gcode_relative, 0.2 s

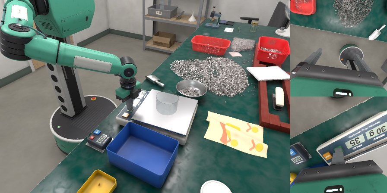R 654 -269 66, 1 0 -100, 23 97 0, 0. L 517 404 359, 0 0 -100, 0 -100 0, 110. Camera 1043 -832 648, -38 70 -61, 88 48 0

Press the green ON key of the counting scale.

T1 G91 G1 X0.6 Y0.2 Z5.9
T2 G91 G1 X0.5 Y0.2 Z-0.3
